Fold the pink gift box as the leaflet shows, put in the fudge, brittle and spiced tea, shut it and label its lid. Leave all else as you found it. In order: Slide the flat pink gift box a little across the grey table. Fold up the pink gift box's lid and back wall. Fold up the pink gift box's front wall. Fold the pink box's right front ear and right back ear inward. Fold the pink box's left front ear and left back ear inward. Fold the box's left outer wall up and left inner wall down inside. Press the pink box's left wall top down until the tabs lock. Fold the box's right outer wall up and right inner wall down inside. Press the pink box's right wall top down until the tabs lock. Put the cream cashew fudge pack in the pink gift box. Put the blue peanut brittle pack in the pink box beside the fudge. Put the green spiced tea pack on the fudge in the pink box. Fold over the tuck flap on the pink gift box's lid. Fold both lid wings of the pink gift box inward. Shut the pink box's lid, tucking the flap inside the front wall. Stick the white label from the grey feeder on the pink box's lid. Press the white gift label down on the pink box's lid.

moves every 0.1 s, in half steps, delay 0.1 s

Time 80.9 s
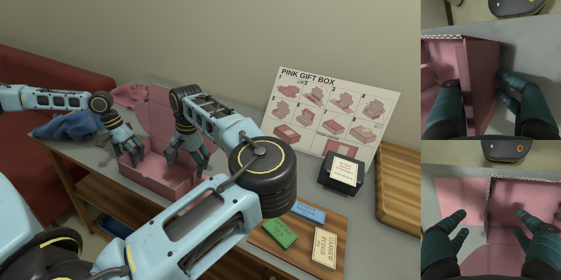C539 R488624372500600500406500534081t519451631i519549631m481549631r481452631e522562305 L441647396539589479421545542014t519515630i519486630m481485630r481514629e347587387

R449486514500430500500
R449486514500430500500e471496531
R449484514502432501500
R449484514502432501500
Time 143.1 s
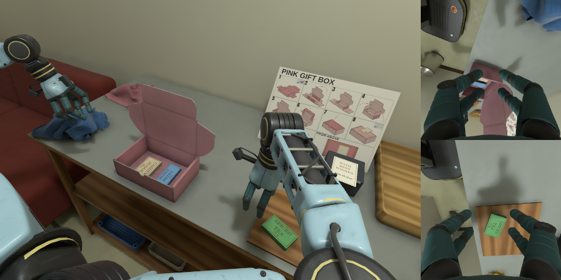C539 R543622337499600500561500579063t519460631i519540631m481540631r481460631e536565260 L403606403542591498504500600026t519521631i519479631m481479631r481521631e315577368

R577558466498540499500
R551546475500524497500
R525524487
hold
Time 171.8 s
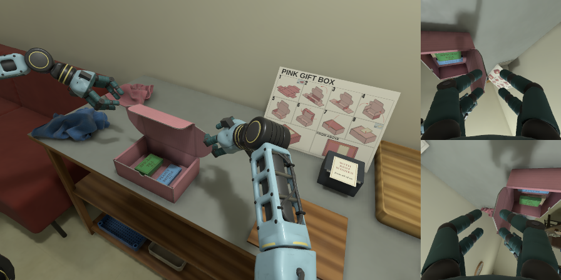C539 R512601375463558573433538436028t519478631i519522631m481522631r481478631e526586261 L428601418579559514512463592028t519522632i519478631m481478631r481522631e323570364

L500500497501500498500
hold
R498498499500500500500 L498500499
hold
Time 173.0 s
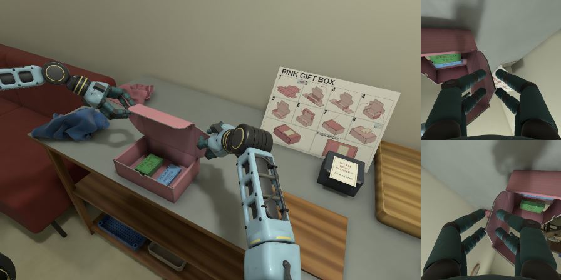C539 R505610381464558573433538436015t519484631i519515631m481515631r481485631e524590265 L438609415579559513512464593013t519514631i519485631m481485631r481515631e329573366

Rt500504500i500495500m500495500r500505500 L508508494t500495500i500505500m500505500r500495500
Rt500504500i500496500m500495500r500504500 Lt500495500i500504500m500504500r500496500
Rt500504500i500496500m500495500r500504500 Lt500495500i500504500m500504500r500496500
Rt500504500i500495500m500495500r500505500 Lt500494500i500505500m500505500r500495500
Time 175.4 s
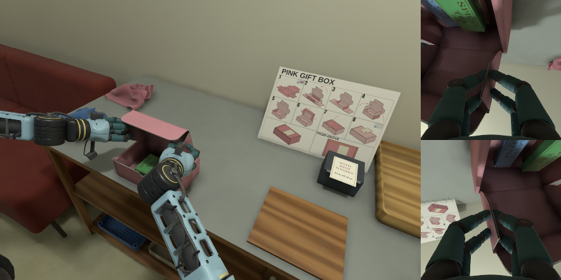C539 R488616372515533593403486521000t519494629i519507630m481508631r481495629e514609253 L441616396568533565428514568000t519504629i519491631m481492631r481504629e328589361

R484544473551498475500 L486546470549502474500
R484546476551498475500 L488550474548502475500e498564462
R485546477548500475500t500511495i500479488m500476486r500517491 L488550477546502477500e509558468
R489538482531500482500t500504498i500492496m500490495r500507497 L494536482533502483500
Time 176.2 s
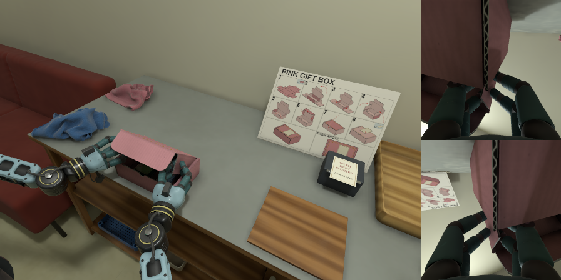C539 R484626367517493598401498517003t519490629i519510631m481511631r481491630e495624239 L438625391571494570430502572000t519504629i519491631m481492631r481505629e327603353

Rt500487502i500509500m500509500r500488501
R500500500t500488501r500488501
Rt500497501m500502500r500495501
Rt500502501r500500501
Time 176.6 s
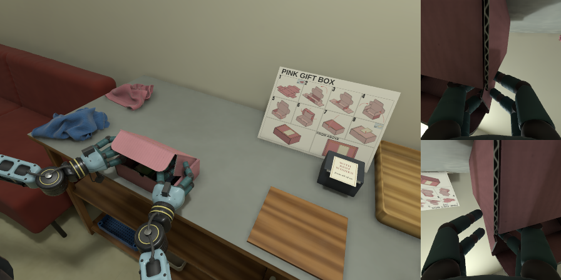C539 R484626367517494598402498517025t519477631i519518631m481519631r481479631e495624239 L438625391571494570430502572000t519504629i519491631m481492631r481504629e327603353

Rt500504500 Lr500481489
hold
Rt500501500
hold
R500500494t500495500i500505500m500505500r500495500
R493502462t500483500i500517500m500517500r500483500
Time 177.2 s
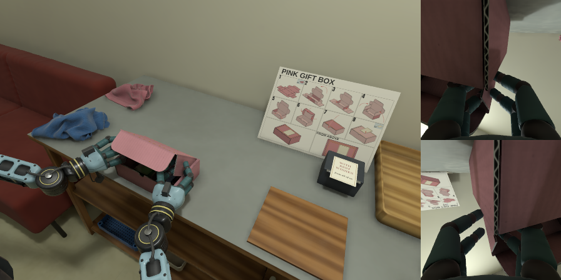C539 R484626367517494598402498517023t519480631i519519631m481520631r481480631e495624239 L438626391571494570430502572000t519504629i519491631m481492631r481504629e327603353

R493500425498498499500t500475500i500525500m500525500r500475500
R528480416484488491500
R569452432466476484500 Lt500487494i500530480m500529480r500482490
R587432454451466477500
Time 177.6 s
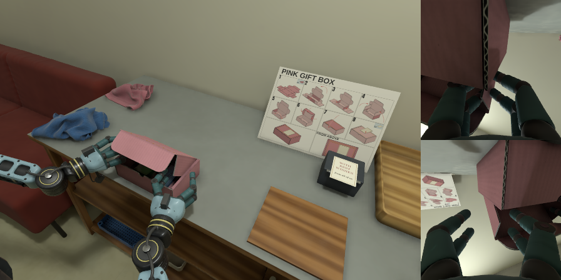C539 R489623354511503599401504511070t519456631i519542631m481542631r481458632e506612227 L438626391571494570430502572000t518504630i519492631m481492631r481504629e327603353

R582428465448464474500t500499500 L500502500500500500500
R558448476462476480500 Lm500530479
R530470486
hold
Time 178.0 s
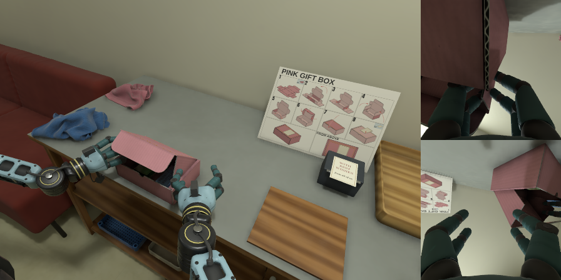C539 R500614349496527596402515492073t519455631i519544631m481544631r481456631e525579226 L438626391571494570430502572000t518505630i519492631m481492631r481505629e327603353

R503498497498500499500 L498500499
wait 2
R498498499
hold
R496494502494496498500
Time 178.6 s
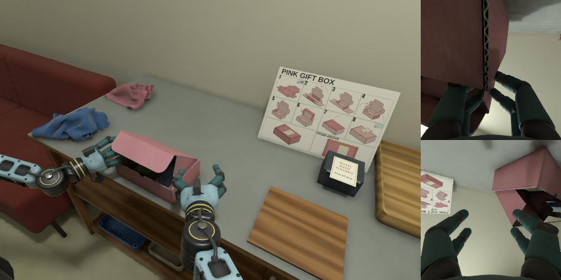C539 R500614349496528596402516492073t519455631i519544631m481544631r481456631e525578226 L438626391571494570430501571000t518505630i519492631m481492631r481505629e327603353

R493482508484490491500 Lr500483491
R490470512472482487500
R486464517466478484500
R480458520459474480500
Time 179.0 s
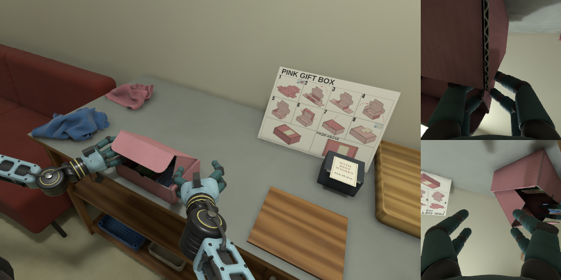C539 R499611351492539592403520484073t519455631i519544631m481544631r481456631e527574229 L438626391571494570430501571000t518505630i519492631m481492631r481505629e327603353

R474452525449466477500
R465444528440458475500
R457442532437454472500e508516654
R446456538435454471500e491504682
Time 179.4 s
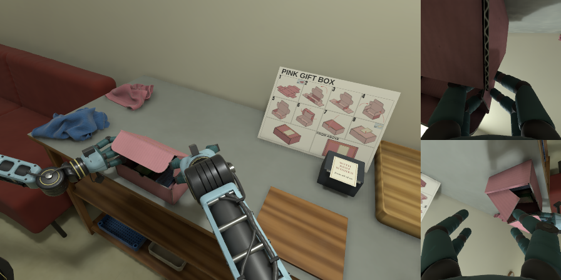C539 R495603355483567572413523457073t519455631i519544631m481544631r481456631e529578248 L439626391571494570430501571000t518505630i519492631m481492631r481505629e327603353

R434480546435456471500
R423500556434456470500e443472699
R418510559435458468500e416452694
R418512559436458467500
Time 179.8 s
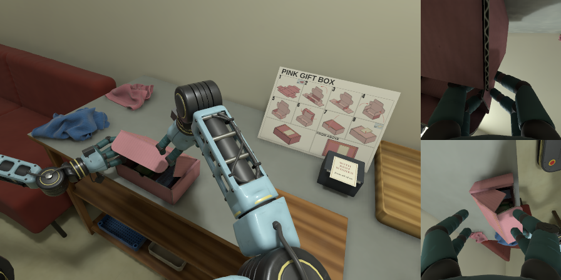C539 R484601364481593533433512426073t519455631i519544631m481544631r481456631e521574284 L438626391571494570430501571000t518505630i519492631m481492631r481505629e327603353

R418514559438460468500 Lt500487494i500530479m500530478r500483492
R421522549453470475500e369448622 Le500500500
R428534538475484484500e402470574
R451532524
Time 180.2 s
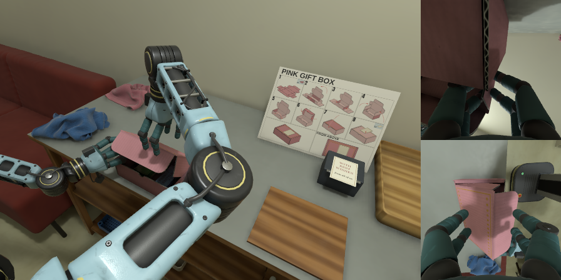C539 R470604373494600494453492412073t519455631i519544631m481544631r481456631e499565308 L438626391571494570430502571000t518505630i519492631m481492631r481505629e327603353

R475520510
hold
hold
hold
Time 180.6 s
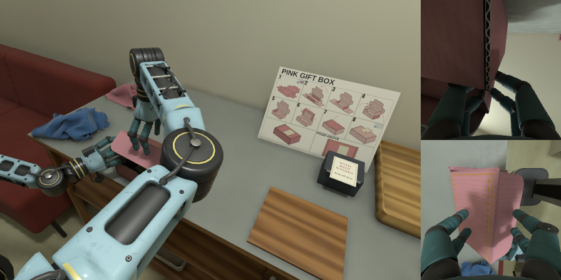C539 R465607375496600493454492412073t519455631i519544631m481544631r481456631e496565310 L438626391571494570430501571000t518506630i519492631m481492631r481505630e327603353

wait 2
R501502498
R503502497
R503502497
R503500497
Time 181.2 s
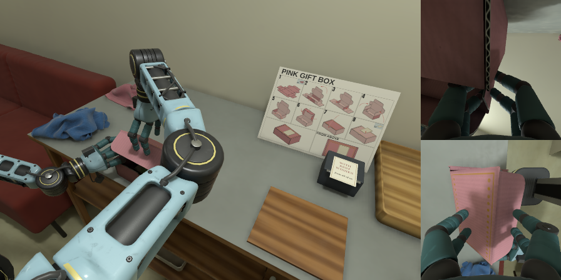C539 R465608376496600493454492412073t519455631i519544631m481544631r481456631e497565309 L438626391571494570430501571000t518506630i519492631m481492631r481505630e327603353

hold
hold
R496510489495506503500i500499500 Lt501484493i500531476m500533474r500481490
R493522481489512507500t500506500i500490500m500490500r500509500 Lt500487494i500526482m500528481r500484492
R494528482489510507500t500504500i500497500m500496500r500504500 Lt500496498i500510495m500510495r500495497
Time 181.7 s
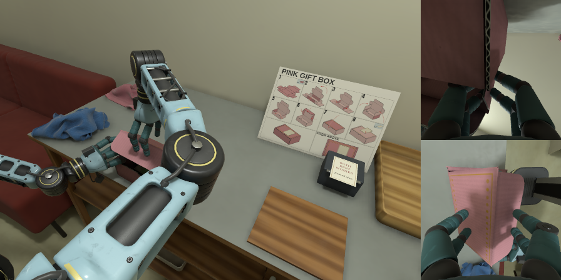C539 R465610374494599490451489414070t519456631i519542631m481543631r481457631e497567309 L438626391571494570430501571000t519506630i519493631m481492631r481505630e327603353

R498524487t500508499i500488499m500488499r500512499 Lt500501500i500499500m500499500r500501500
R499516492t500500499i500502500m500501500r500499500 Lt500503500i500497500m500497500r500503500
Rt500499500 Lt500505500i500495500m500495500r500505500
Rm500505500r500496500 Lt500513500i500489500m500489500r500513501
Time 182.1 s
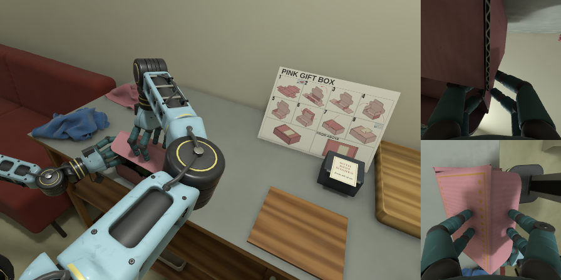C539 R464613373492599488449486415062t519460631i519538631m481538631r481461631e497569309 L438626391571494570430502572004t518509631i519489631m481488631r481508630e327603353

Rt500498501m500503500r500497500 Lt500513500i500491500m500492500r500513501
R501500498 Lt500509500i500494500m500495500r500508501
L495498493i500496500m500497500r500505501
Rr500499500 L472500468
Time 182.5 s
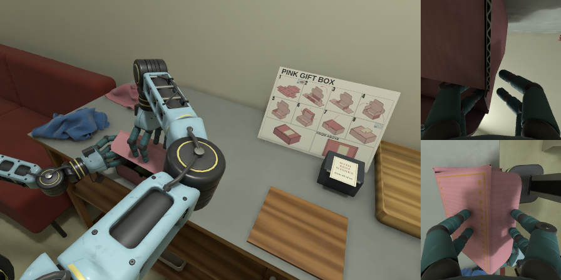C539 R464613373492599488449486415066t519458631i519541631m481541631r481459631e497569309 L438626391571494570430502572024t518521631i519481631m481481631r481519631e327603353

Rt500501500 L442500451500502503500r500502500
Rt500500499i500498500m500498500r500502500 L417478477497514521500
Rt500504500i500493500m500493500r500507500 L407452520493526542500
Rt500506500i500490500m500490500r500510500 L409434548490534555500
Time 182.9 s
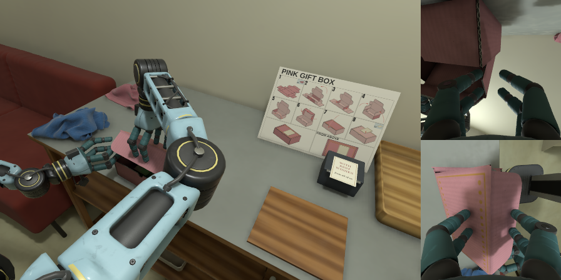C539 R464613373492599488449486415064t519459631i519539631m481539631r481459631e497569309 L425623388576505564436495576026t518521631i519479631m481479631r481521631e313591350

Rt500505500 L415434551489536556500
R501502496503500497500 L442444534491532548500
R500504494508500494500t500507499i500492499m500493499r500511499 L469458518493526533500
R500506494511500493500i500495499m500495499r500509499 L491470508495520525500
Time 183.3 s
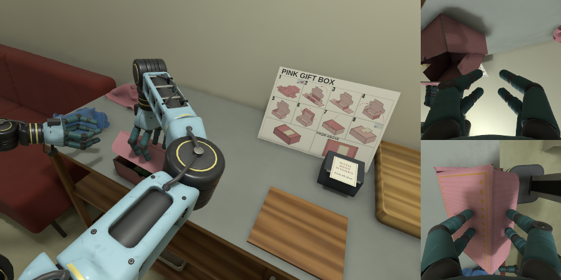C539 R464613373494599490449488415053t519463631i519532631m481532631r481464631e498569309 L414615395581533548455483588027t518521631i519479631m481479631r481521631e301570344

R500508494514500493500t500504500i500498500m500498500r500507500 L495476506497516521500
R500508494512500495500t500500501r500503500 L496480507496516523500
R500508494514500493500t500499500i500501500m500501500r500501500 L495480506495518527500
R500508494516500490500i500499500m500499500r500499500 L495476509493524536500
